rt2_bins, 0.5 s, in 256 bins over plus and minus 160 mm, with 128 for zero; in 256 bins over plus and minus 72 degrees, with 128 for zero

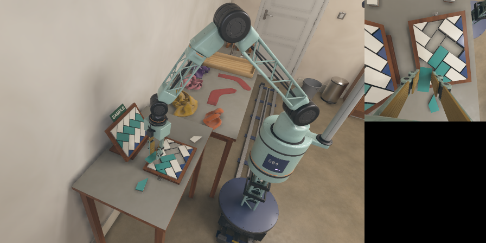R 423 -663 87, 2 -2 -100, 29 96 -1, 41. Base. Camera 1214 -274 1084, -73 -23 -65, -38 92 10

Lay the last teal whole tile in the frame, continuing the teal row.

0 43 175 114 128 129 87 206 128 128 128
